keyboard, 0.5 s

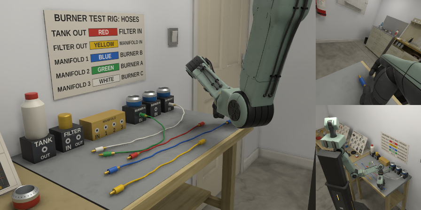R 280 358 1124, 6 98 21, 98 -2 -18, 21, tips 22 28 128, 23 85 130, 8 52 90, -13 48 79. Base. Camera 383, -1 25 97, 100 2 0

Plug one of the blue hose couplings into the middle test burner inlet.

> d3 f25 w10 k4 x1
